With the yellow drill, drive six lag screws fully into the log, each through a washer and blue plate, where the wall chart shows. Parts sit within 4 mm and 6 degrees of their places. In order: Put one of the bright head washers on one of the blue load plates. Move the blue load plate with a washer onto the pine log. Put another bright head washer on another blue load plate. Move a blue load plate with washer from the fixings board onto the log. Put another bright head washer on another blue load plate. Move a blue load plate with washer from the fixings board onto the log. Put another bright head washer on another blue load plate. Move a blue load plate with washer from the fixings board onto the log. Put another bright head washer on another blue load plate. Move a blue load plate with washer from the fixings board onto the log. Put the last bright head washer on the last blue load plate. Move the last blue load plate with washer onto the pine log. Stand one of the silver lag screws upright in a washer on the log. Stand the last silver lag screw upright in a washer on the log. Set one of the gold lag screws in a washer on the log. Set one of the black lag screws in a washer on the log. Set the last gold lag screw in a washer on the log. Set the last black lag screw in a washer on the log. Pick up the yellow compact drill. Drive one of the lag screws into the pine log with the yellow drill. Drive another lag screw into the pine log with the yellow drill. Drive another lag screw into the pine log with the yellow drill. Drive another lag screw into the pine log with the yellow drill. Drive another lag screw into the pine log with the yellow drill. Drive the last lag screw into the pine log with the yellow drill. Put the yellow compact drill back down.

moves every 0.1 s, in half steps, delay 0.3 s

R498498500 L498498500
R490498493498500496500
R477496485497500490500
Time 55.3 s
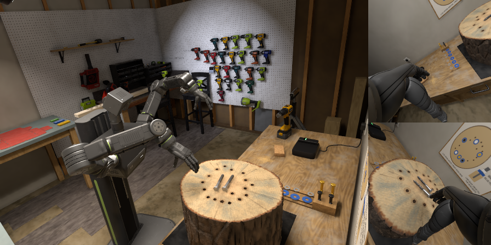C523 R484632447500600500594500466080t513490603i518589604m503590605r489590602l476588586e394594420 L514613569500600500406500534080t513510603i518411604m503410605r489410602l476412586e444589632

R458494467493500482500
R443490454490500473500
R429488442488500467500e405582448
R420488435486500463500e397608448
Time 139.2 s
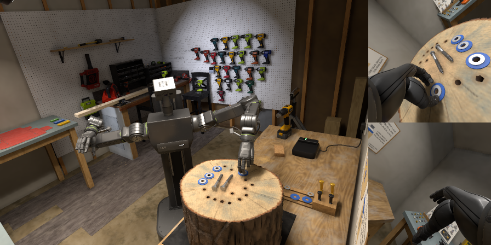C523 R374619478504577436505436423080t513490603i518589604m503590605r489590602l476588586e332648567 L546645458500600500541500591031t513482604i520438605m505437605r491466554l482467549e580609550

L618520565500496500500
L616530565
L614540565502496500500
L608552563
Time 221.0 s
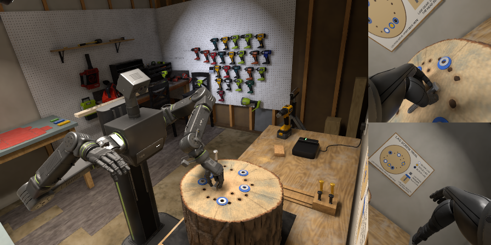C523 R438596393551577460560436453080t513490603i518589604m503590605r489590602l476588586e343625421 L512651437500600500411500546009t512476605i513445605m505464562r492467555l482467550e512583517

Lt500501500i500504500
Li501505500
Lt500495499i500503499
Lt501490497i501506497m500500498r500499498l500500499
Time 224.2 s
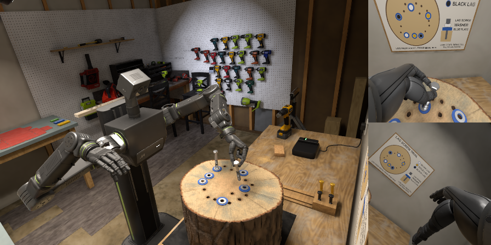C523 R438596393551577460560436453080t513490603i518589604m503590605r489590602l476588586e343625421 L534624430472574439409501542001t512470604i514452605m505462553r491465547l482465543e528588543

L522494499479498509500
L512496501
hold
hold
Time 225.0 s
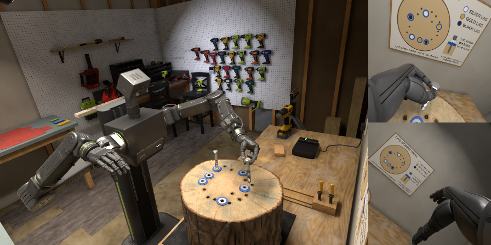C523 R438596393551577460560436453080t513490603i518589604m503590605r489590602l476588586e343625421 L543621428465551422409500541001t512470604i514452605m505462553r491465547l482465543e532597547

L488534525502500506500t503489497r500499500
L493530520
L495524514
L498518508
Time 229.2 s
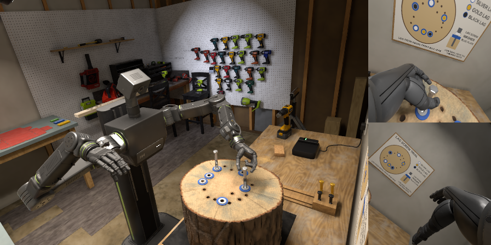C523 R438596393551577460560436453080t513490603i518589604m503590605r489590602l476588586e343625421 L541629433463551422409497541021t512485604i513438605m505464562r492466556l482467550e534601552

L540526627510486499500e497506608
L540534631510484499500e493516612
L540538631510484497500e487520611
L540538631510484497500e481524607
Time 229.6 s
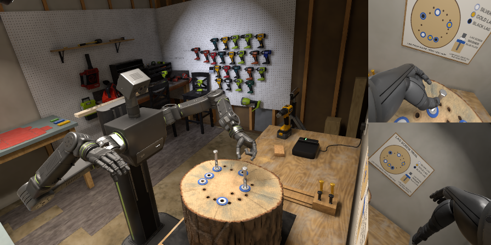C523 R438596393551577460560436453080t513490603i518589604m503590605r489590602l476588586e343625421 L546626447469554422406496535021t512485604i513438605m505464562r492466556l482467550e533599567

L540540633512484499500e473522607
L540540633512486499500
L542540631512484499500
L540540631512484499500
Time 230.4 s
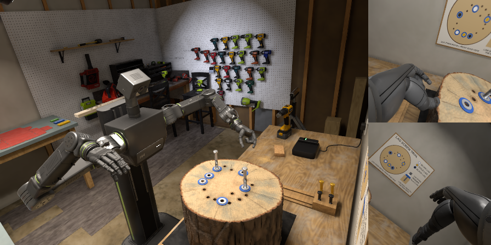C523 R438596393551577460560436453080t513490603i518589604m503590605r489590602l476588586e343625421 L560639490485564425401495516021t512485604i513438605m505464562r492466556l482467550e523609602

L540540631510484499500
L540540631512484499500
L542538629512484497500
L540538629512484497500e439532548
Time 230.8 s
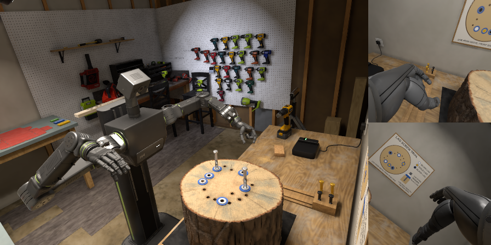C523 R438596393551577460560436453080t513490603i518589604m503590605r489590602l476588586e343625421 L567646512492568427400496507021t512485604i513438605m505464562r492466556l482467550e513616616

L540538629512484497500e441536542
L540538629510484499500
L540538629510484499500
L540540629510484499500
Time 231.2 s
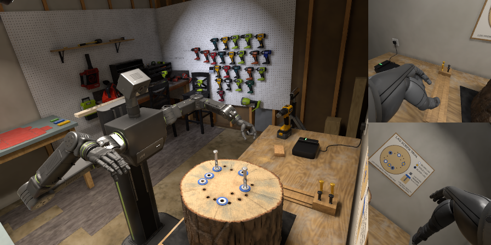C523 R438596393551577460560436453080t513490603i518589604m503590605r489590602l476588586e343625421 L574652534500573432400497497021t512485604i513438605m505464562r492466556l482467550e503621624

L540538629512484497500
L540538629512484497500
L540536629512484497500e471510514
L540536629510482497500e475514511
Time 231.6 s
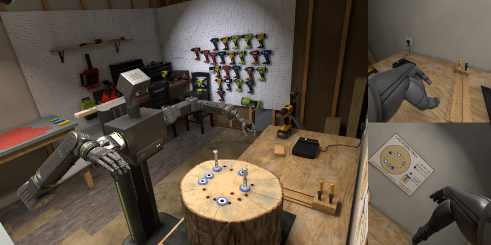C523 R438596393551577460560436453080t513490603i518589604m503590605r489590602l476588586e343625421 L581659555506577436401498488021t512485604i513438605m505464562r492466556l482467550e495625629

L540538629510482497500e484510507
L542538629510482497500e490508503
L540538629512484497500
L542536629512484497500
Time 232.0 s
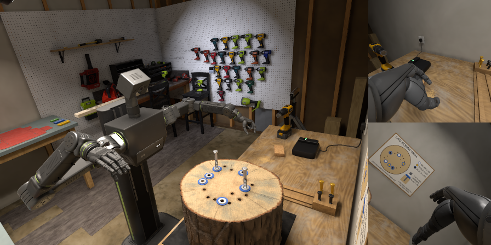C523 R438596393551577460560436453080t513490603i518589604m503590605r489590602l476588586e343625421 L586665574512580441402500480021t512485604i513438605m505464562r492466556l482467550e491626630

L540538629512484497500
L542536627512482497500
L539534621510484497500
L535530610510484497500e529506484
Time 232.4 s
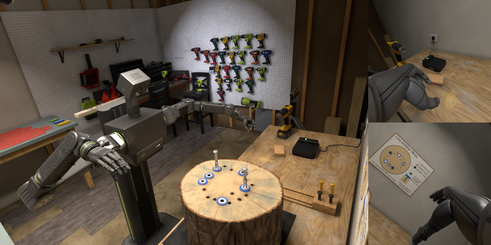C523 R438596393551577460560436453080t513490603i518589604m503590605r489590602l476588586e343625421 L594672599519583448404503471021t512485604i513438605m505464562r492466556l482467550e491627630

L531524590508488498500e527508482
L524518568508490498500
L516510541
hold
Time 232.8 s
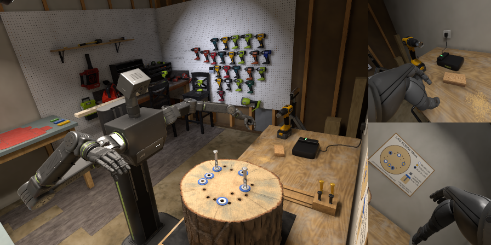C523 R438596393551577460560436453080t513490603i518589604m503590605r489590602l476588586e343625421 L600678619524586454407506463021t512485604i513438605m505464562r492466556l482467550e495628628

hold
hold
L498498500
hold
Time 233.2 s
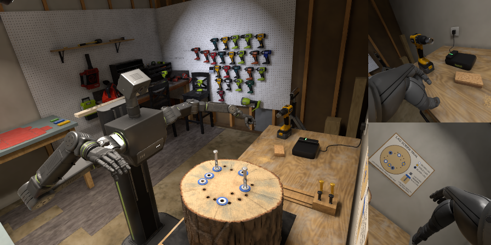C523 R438596393550577460560436453080t513490603i518589604m503590605r489590602l476588586e343625421 L603680626526587457409508460021t512485604i513438605m505464562r492466556l482467550e498628627

B500501498
B498504492
B495509483
B492515473
B490520464
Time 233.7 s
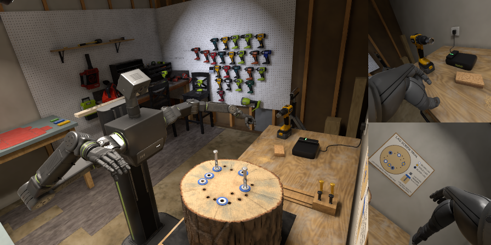C523 R437596393550577460560436452080t513490603i518589604m503590605r489590602l476588586e342625422 L603680625526587458408508460021t512485604i513438605m505464562r492466556l482467550e499628626

B488524455
B487528448
B485532441
B484535435
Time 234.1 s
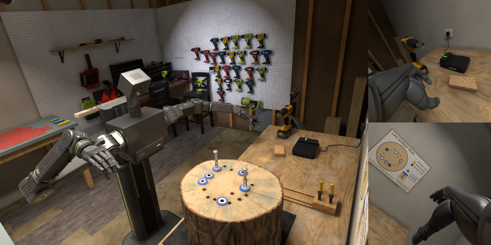C523 R426596399547577456556436447080t513490603i518589604m503590605r489590602l476588586e333625439 L613680615522587456405508469021t512485604i513438605m505464562r492466556l482467550e510628626

B483538429
B482540425
B481542422
B480544419
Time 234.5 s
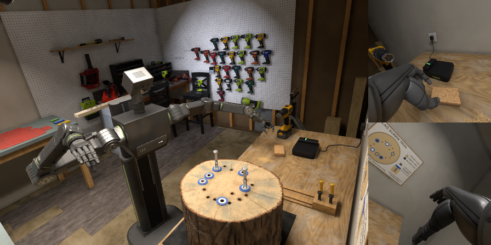C523 R409596412539577449547436439080t513490603i518589604m503590605r489590602l476588586e324625462 L627680595515587453402508484021t512485604i513438605m505464562r492466556l482467550e526628623

B480544418
B480544419
B481543421
B482542422
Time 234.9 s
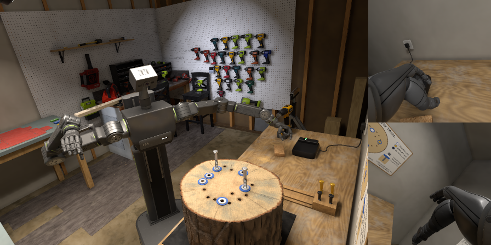C523 R387596435526577441531436430080t513490603i518589604m503590605r489590602l476588586e316625504 L642680563503587451401508508021t512485604i513438605m505464562r492466556l482467550e550628613

B482540426
B483537431
B484534436
B485531442
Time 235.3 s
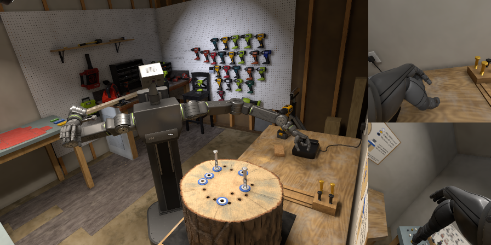C523 R369596468509577436511436424080t513490603i518589604m503590605r489590602l476588586e321625557 L649680522490587452406508534021t512485604i513438605m505464562r492466556l482467550e576628593

B487527450
B489523458
B491518466
B494513475
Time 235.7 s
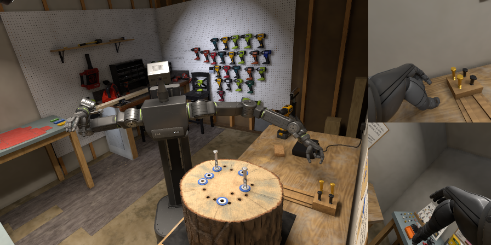C523 R363596492497577436497436423080t513490603i518589604m503590605r489590602l476588586e331625588 L647680494481587454414508551021t512485604i513438605m505464562r492466556l482467550e588628577

B496508485
B498503494
hold
hold
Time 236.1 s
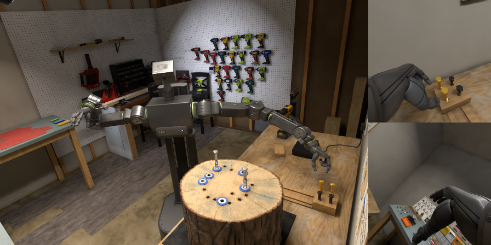C523 R361595504491577436490436424080t513490603i518589604m503590605r489590602l476588586e336625599 L645680480477587456419508558021t512485604i513438605m505464562r492466556l482467550e592628571

hold
hold
hold
hold
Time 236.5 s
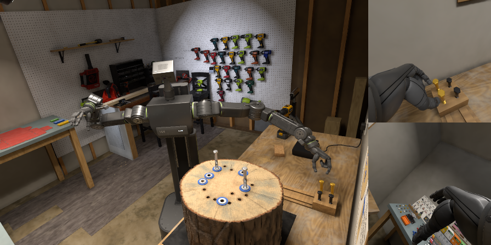C523 R360596505491577436489436424080t513490603i518589604m503590605r489590602l476588586e337625601 L644680479476587456420508559021t512485604i513438605m505464562r492466556l482467550e593628570

hold
L498506498
L498514494500502500500
L501520490498504500500
L501518490
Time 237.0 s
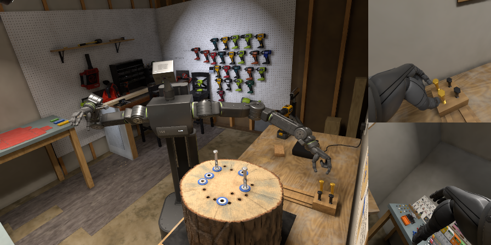C523 R361596505491577436489436424080t513490603i518589604m503590605r489590602l476588586e337625601 L644680479476587456420508559021t512485604i513438605m505464562r492466556l482467550e593628570

L502512494
hold
L500500502
hold
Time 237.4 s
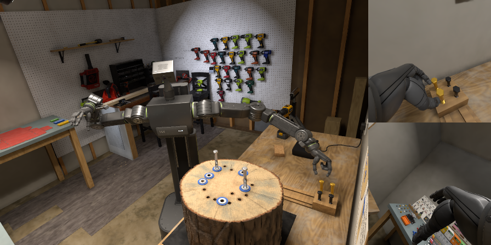C523 R361596505491577436489436424080t513490603i518589604m503590605r489590602l476588586e337625601 L644683477476587456421508560021t512485604i513438605m505464562r492466556l482467550e592628567

hold
hold
hold
hold
L496498502
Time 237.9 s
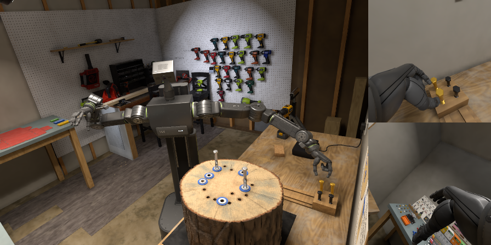C523 R361596505491577436489436424080t513490603i518589604m503590605r489590602l476588586e337625601 L645684477476587456421508560021t512485604i513438605m505464562r492466556l482467550e592628566

hold
L496498502
hold
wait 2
L494508496500500498500
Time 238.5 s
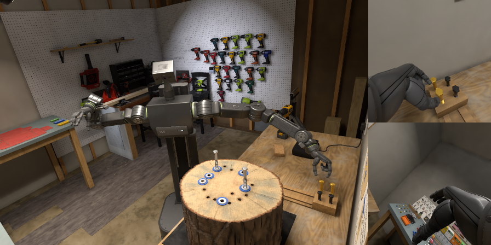C523 R361596505491577436489436424080t513490603i518589604m503590605r489590602l476588586e337625601 L644684477476587456421508560021t512485604i513438605m505464562r492466556l482467550e592628567

L493516490e499490484
L491520485e500478472
L493520488500500498500e500470468
L493518490e498474466
L494518492
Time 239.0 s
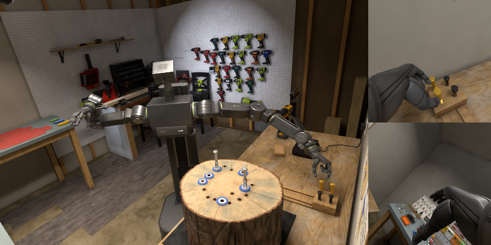C523 R361596505491577436489436424080t513490603i518589604m503590605r489590602l476588586e337625601 L643686476476587456421509560021t512485604i513438605m505464562r492466556l482467550e592628566

L496512494
hold
hold
hold
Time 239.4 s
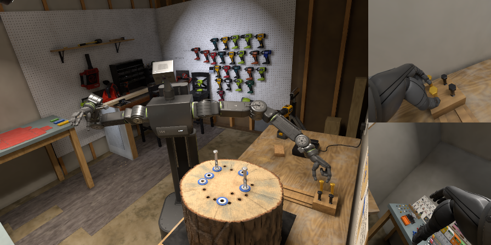C523 R361596505491577436489436424080t513490603i518589604m503590605r489590602l476588586e337625601 L642689473477587456421509561021t512485604i513438605m505464562r492466556l482467550e592624561

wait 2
Lt500496500i500504500
hold
Li500504500
Lt500497500i500504500
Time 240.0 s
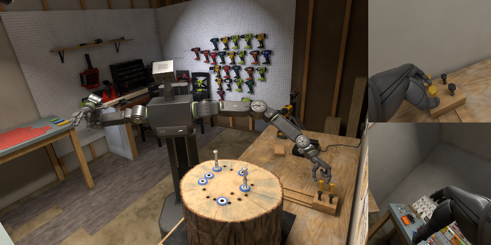C523 R361596505491577436489436424080t513490603i518589604m503590605r489590602l476588586e337625601 L642690473477587456421509560021t512485604i513438605m505464562r492466556l482467550e592623559

Lt500497500i500504500
Li500504500
Lt500497500i500504500
Lt500497500i500504500
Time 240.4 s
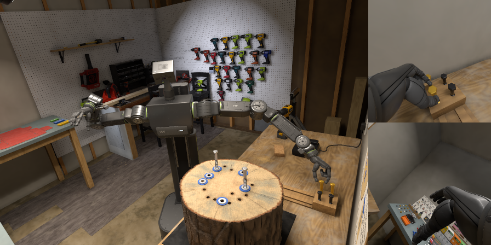C523 R361596505491577436489436424080t513490603i518589604m503590605r489590602l476588586e337625601 L642690473477587456421509560014t512480604i513443605m505464562r492466556l482467550e592623559

Lt500497500i500504500
Lt500497500i500499500
Lt500497501i500499500
Lt500496501
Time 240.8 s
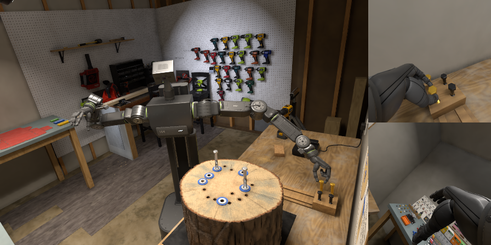C523 R361596505491577436489436424080t513490603i518589604m503590605r489590602l476588586e337625601 L642690473477587456421509560009t513477604i513446606m505464562r492466556l482467550e592623559

Lt500499499i500504499
Lt500495498i501509498m500500499r500500499l500500499
Lt501491496i502513496m500500497r500500497l501500498
Lt501489496i502512496
Lt501489497m500500497l501500498
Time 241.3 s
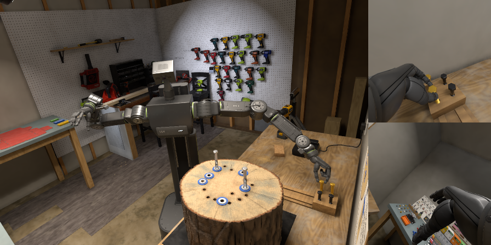C523 R361596505491577436489436424080t513490603i518589604m503590605r489590602l476588586e337625601 L642690473477587456421509560008t513475605i513446605m505463562r492466556l482467550e592623559

Lm500500497r500500498l501500498
Lr500500498
Lm500500497r500500498l500500498
hold
Lm500500497r500500498l500500498
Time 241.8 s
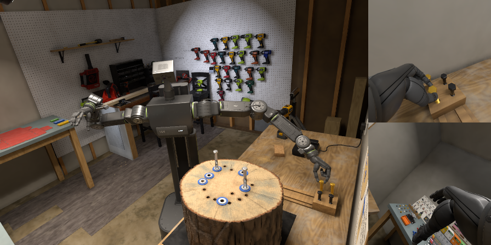C523 R361596505491577436489436424080t513490603i518589604m503590605r489590602l476588586e337625601 L642690473477587456421509560006t513474604i513447605m506463557r492466552l483467547e592623559

L498494502
L498476502
L498452502m500499498r500499498l500499499
L496418502
L490394499
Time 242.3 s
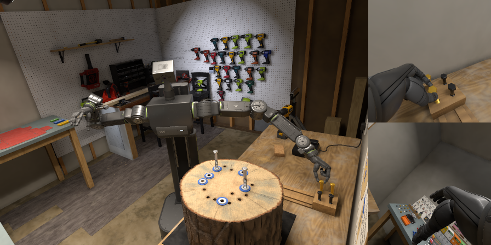C523 R361596505491577437489436424080t513490603i518589604m503590605r489590602l476588586e337625601 L642689473477587456421509561006t512474604i513447605m506463554r492466550l482467545e592623559

L469382488502502498500
L445382477t502489497r500499499l500499499e504492534
L422390465502504498500
L408398458500506500500
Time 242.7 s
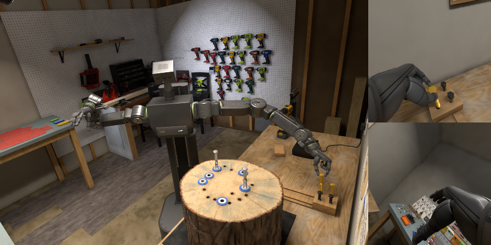C523 R361596505491577436489436424080t513490603i518589604m503590605r489590602l476588586e337625601 L641677473476587457421509561007t512474604i513447605m506462552r492466548l482466544e593621564

L399406456502506500500
L395410453502508500500
L393412453502508500500
L393412453502508500500
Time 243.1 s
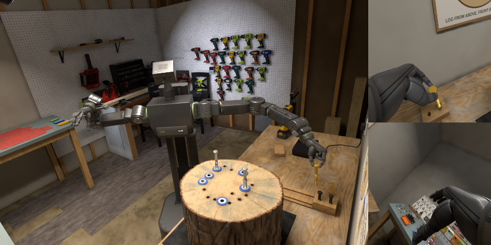C523 R361596505491577436489436424080t513490603i518589604m503590605r489590602l476588586e337625601 L627658465476588459423508563007t513474604i513448605m506462552r492465547l482465543e593619569

L395412453502508500500
L395412453502508502500
L395412453502508502500
L395412453502508500500
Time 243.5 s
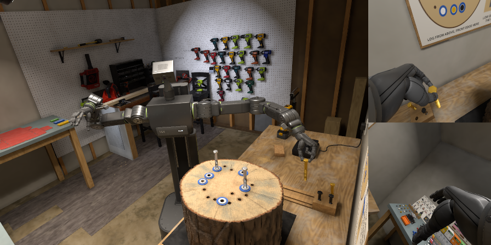C523 R361596505491577436489436424080t513490603i518589604m503590605r489590602l476588586e337625601 L609644457474589461425507566007t513474604i513448605m506462552r492465547l482465543e593617564

L395412453502508500500
L395412453502508500500
L395412455
L395412455502506500500
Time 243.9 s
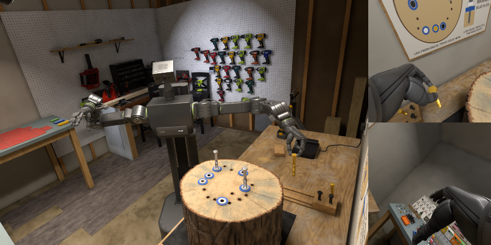C523 R361596505491577436489436424080t513490603i518589604m503590605r489590602l476588586e337625601 L592629449472589464428506569007t513474604i513448605m506462552r492465547l482465543e591615554

L395412455502506500500e459456417
L393412453502508500500e453446421
L393412453502508500500e445434422
L391416453502508500500e438428428
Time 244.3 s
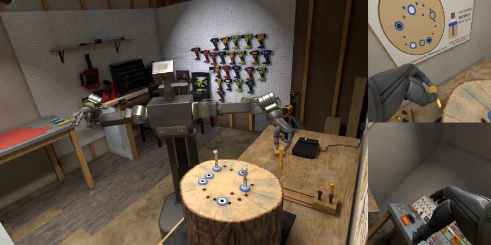C523 R361596505491577436489436424080t513490603i518589604m503590605r489590602l476588586e337625601 L575615440471589466431505572007t513474604i513448605m506462552r492465547l482465543e586609540

L389426451502508500500e432420436
L383440449502508500500e425416443
L379464447502508500500e421422449
L377488446502508500500e419442449
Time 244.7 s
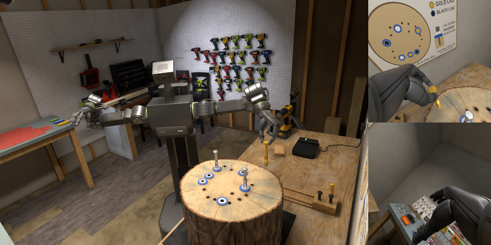C523 R361596505491577436489436424080t513490603i518589604m503590605r489590602l476588586e337625601 L557602431469590469434503575007t513474604i513448605m506462552r492465547l482465543e577598527

L379518447
L383544449500506500500
L395564453500506502500
L410570460500508502500
